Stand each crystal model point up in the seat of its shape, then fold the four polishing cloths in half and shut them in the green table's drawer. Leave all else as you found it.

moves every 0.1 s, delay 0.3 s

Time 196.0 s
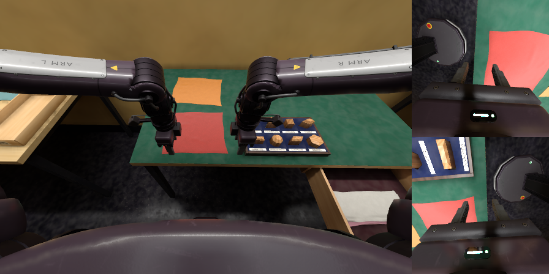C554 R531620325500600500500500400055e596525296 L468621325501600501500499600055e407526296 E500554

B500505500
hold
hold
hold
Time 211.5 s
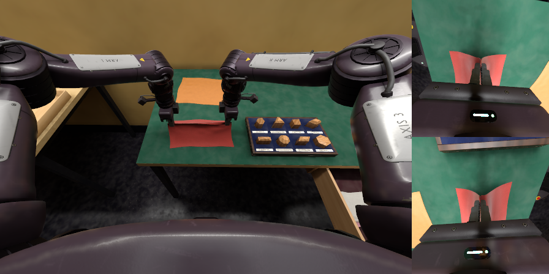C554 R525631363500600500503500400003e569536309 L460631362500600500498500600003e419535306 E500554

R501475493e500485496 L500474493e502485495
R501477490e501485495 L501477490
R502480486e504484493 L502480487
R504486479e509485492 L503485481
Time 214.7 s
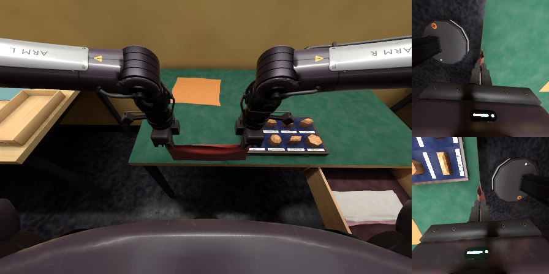C554 R533612320500600500499500400003e596519291 L469612320500600500500500600003e402520293 E500554

B498453500
B497449500
B497445499
B497442499
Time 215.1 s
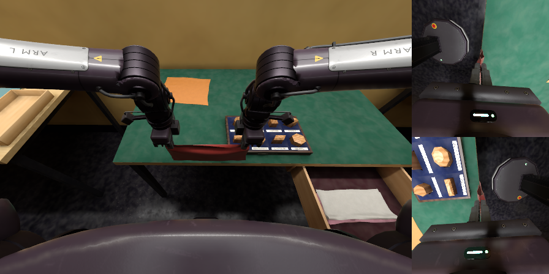C554 R533612320500600500499500400003e595519291 L469612320500600500500500600003e401520293 E500554

B497439499
B497437499
B497435498
B496434498
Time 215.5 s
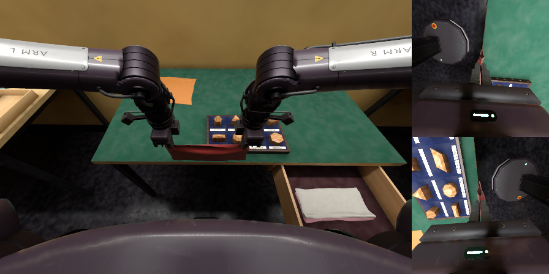C554 R533612320500600500499500400003e594519291 L469612320500600500500500600003e400520293 E500554

B496433499
B496432499
B497432499
B497432499
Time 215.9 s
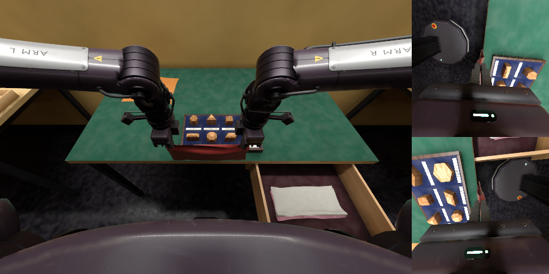C554 R533612320500600500499500400003e593519291 L469612320500600500500500600003e400520293 E500554

B496432499
B496433499
B497435499
B497437499
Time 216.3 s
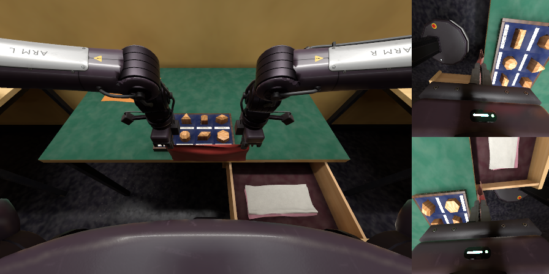C554 R533612320500600500499500400003e593519291 L469612320500600500500500600003e399520293 E500554

B496438499
B497441499
B497444499
B497447499
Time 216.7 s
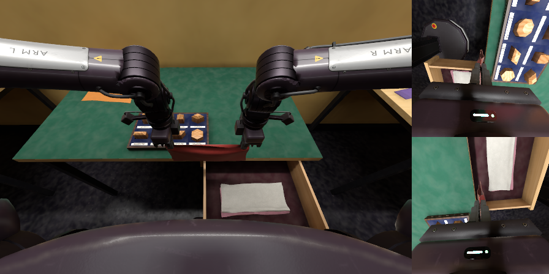C554 R533612320500600500499500400003e593519291 L468612320500600500500500600003e400520293 E500554

B497451499
B498455499
B498459499
B498464499
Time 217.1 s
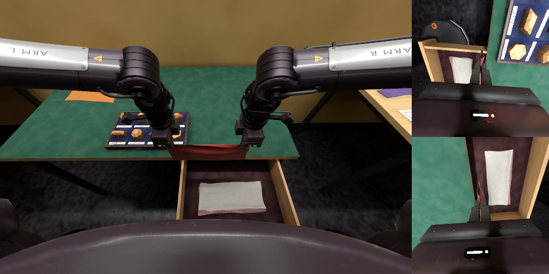C554 R533612320500600500499500400003e594519291 L468612320500600500500500600003e400520293 E500554

B498468500
B499473500
B499478500
B499483499
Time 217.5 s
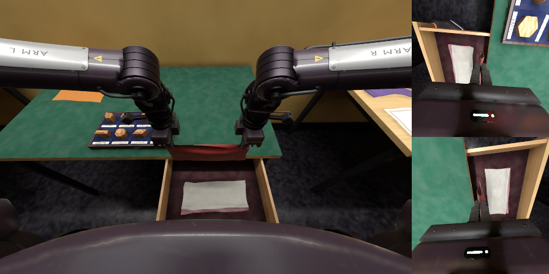C554 R533612320500600500499500400003e595519291 L468612320500600500500500600003e401520293 E500554

B499488500
B500494500
hold
hold
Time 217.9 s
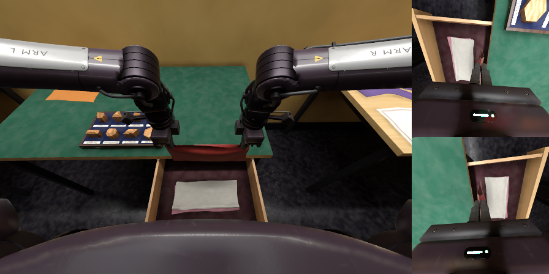C554 R533612320500600500499500400003e596519291 L468612320500600500500500600003e402520293 E500554

hold
hold
hold
hold
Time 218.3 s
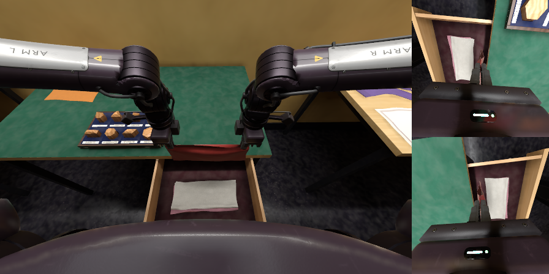C554 R533612320500600500499500400003e597519291 L469612320500600500500500600003e403520293 E500554

hold
hold
hold
R499504500 L499504499
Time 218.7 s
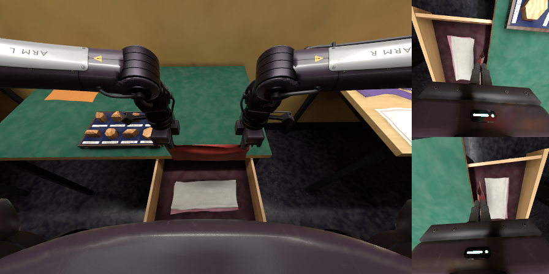C554 R533612320500600500499500400003e597519291 L468612320500600500500500600003e403520293 E500554

R499509500 L499509500
R498515501 L498515501
R497520502 L496521501
R496525503501499500500 L495526501
R495528503 L495528502
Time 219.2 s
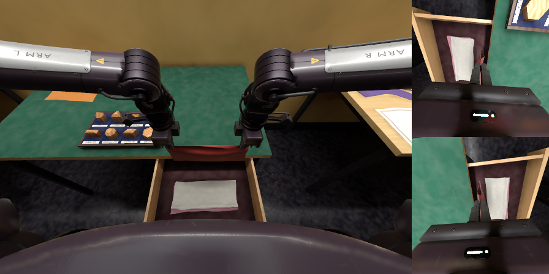C554 R533614320500600500499500400003e597520292 L468614320500600500500500600003e403521294 E500554

R495529503 L496528502
R497528503e490513511 L496528501500499500500e504512507
R497526501500499500500e492510509 L497526500
R498524500 L498524500
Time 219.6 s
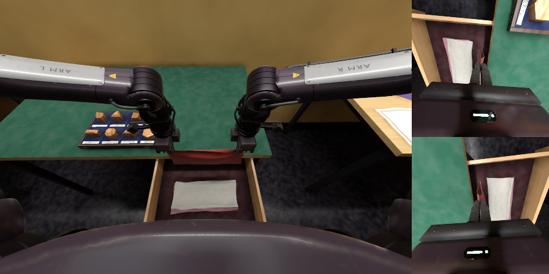C554 R531625322500600500500500400003e594525296 L467625321500600500500500600003e403527296 E500554

R499523499 L499522500501500500500
R500521499 L499521499
R501519498 L500519497
R501518497 L500517496
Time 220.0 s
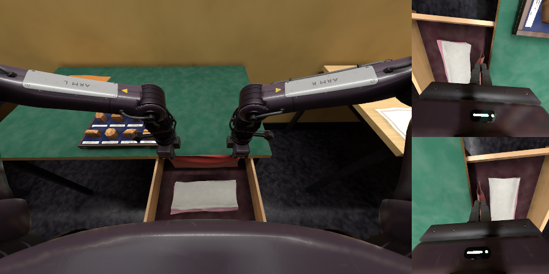C554 R530637323501600500501500400003e590531301 L465637322500600499499501600003e405532299 E500554

R500515493 L500515494
R500512492 L500513492
R500511490 L500511490
R500511489 L500510488e496515500
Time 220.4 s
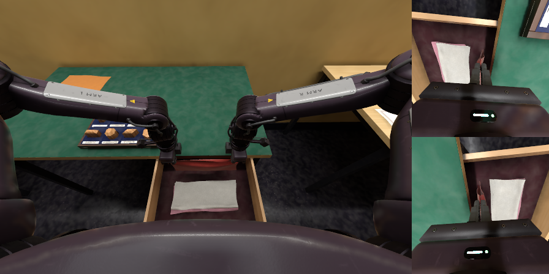C554 R530646322500600500501500400003e588536303 L465646321500600500499500600003e406537301 E500554

R501510488e505515500 L500510488e497516500
R501509488e507515499 L500510488
R501509488 L500509488
R500509488 L500508488
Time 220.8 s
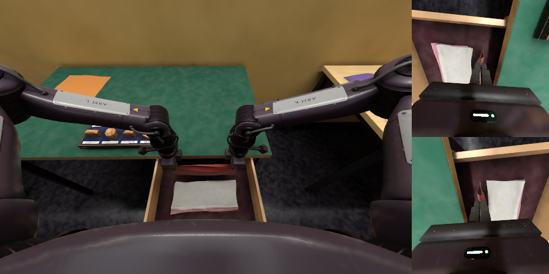C554 R530652318500600500501500400003e588540304 L465652318500600500499500600003e405542301 E500554

R500508487 L500508487
R501508486 L500508487
R501508487 L500508487
R500507487 L500507486
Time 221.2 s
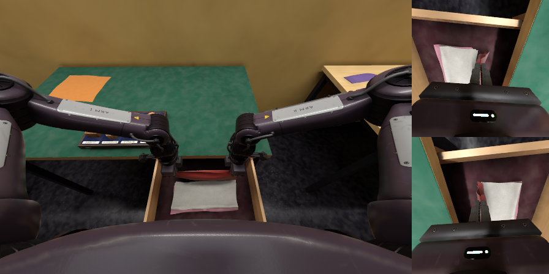C554 R530656313500600500501500400003e590545304 L465656313500600500499500600003e405546301 E500554

R500507486 L500507486
R501507487 L500508487
R501508487 L500508486
R500508486 L500507486
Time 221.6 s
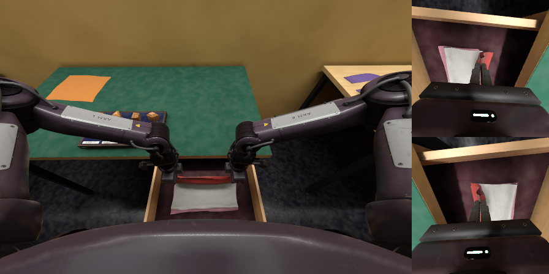C554 R530660308500600500501500400003e590548304 L465660307500600500499500600003e404549301 E500554

R500507486 L500507486e498510499
R500507487 L500507487e495514497
R500508487e505515497 L500507487e496515497
R501508486e506517496 L500508487e501511499
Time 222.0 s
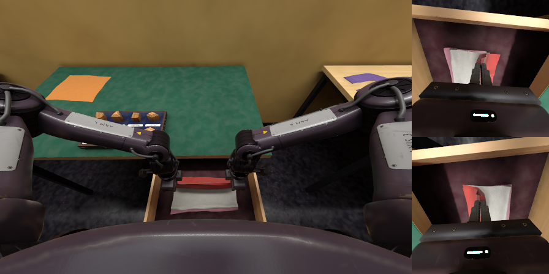C554 R530664302500600500501500400003e590551304 L465664301500600500499500600003e405552302 E500554

R501507486 L500508487e503508500
R500507487 L500507487e501506500
R500508487 L500507486e500506500
R501508487 L500508487
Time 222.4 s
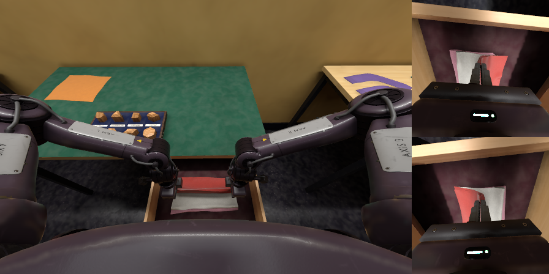C554 R530667296500600500501500400003e591556303 L466667296500600500499500600003e404557301 E500554

R501507487 L500508487e498513497
R500507487e503512497 L500507487e495517494
R500507488e505515495 L500506488
R500505489e505513495 L500505489
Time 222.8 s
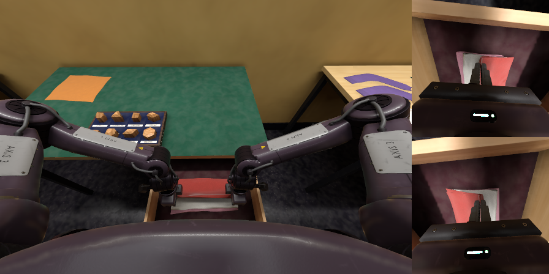C554 R530671291500600500501500400003e590560303 L466671290500600500499500600003e404561301 E500554

R501504492e502508497 L500504492
R501503494 L500503495
L500501497
hold
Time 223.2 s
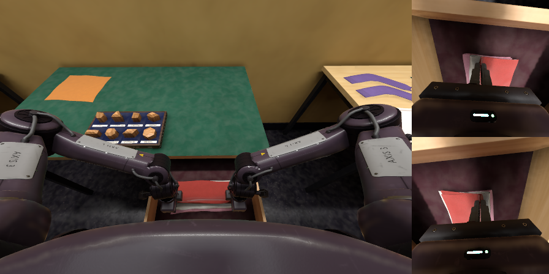C554 R530674286500600500501500400003e591566302 L466674285500600500499500600003e403566299 E500554

hold
hold
hold
hold
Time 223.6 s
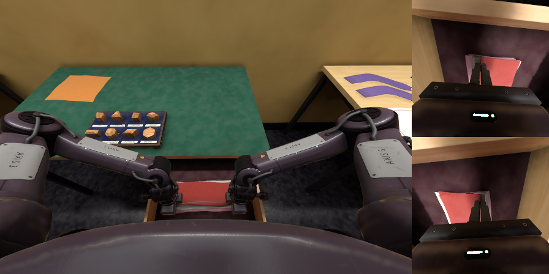C554 R530675285500600500501500400003e591567301 L466675284500600500499500600003e403567299 E500554

R501500500
hold
hold
hold
R500500499500500500517 L500500499500500500517
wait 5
R500499499500500500520 L500499499500500500520
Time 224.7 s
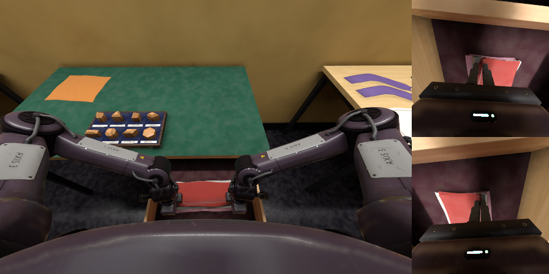C554 R530675285500600500501500400004e592567301 L466675284500600500499500600017e403567299 E500554

R500499497 L500499497
R500499495 L500499495
R500498494 L500498493
R500497493 L500497493
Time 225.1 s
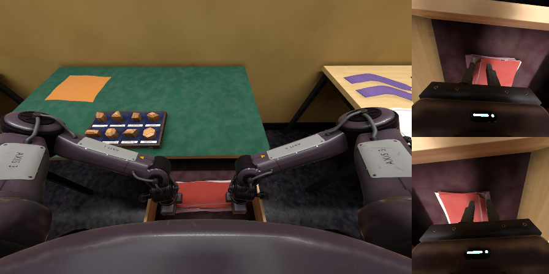C554 R530675285500600500501500400034e592567301 L466675284500600500499500600034e403567299 E500554

R500497492 L500497492
R500496492 L500496492
R500493492 L500493493
R500491493 L500491493
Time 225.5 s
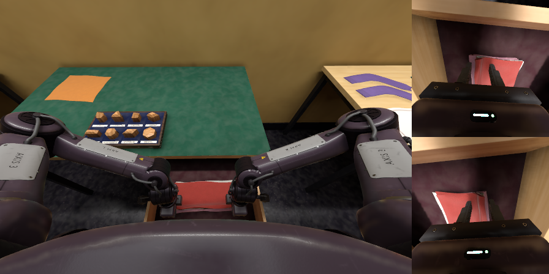C554 R530675283500600500501500400040e592567301 L466674282500600500499500600040e403567299 E500554

R501491493 L500491492
R500489493 L500489492
R500486493 L501486494
R500481496 L501481497
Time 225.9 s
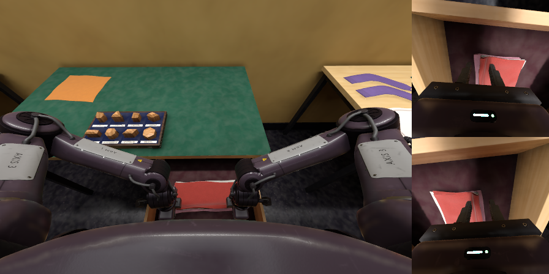C554 R530672279500600500501500400040e592567301 L466672279500600500499500600040e403567298 E500554

R500476501e501483503 L500476501
R500479502 L499479502
L500490501
R500498499
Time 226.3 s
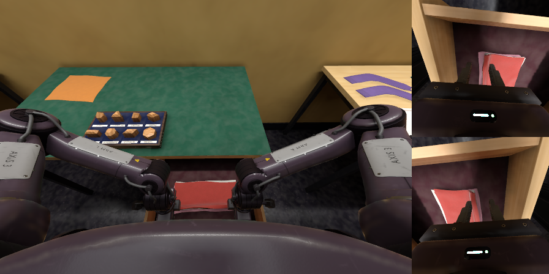C554 R530666277500600500501500400040e593564301 L466666277500600500499500600040e402564299 E500554

hold
hold
hold
hold
